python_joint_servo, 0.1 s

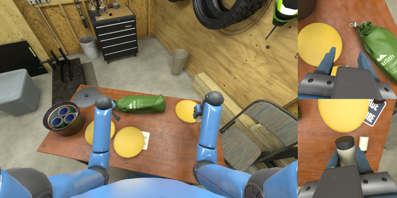R joints 13 8 114 0 -113 -16, 478 -306 183, 14 -3 -99, 5 -100 4, 41. L joints -1 4 114 -12 -97 36, 518 258 177, 35 21 -91, 62 -79 6, 58. Torso joints 732. Base. Head 0 54. Camera 103 0 875, 59 0 -81, 0 -100 0
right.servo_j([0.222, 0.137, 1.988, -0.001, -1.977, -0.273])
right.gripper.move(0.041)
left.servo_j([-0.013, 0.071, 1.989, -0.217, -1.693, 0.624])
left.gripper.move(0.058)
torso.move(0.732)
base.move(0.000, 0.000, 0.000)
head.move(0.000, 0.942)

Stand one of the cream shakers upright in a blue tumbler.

right.servo_j([0.222, 0.138, 1.987, 0.001, -1.978, -0.273])
right.gripper.move(0.031)
left.servo_j([-0.212, 0.067, 1.965, -0.324, -1.644, 0.766])
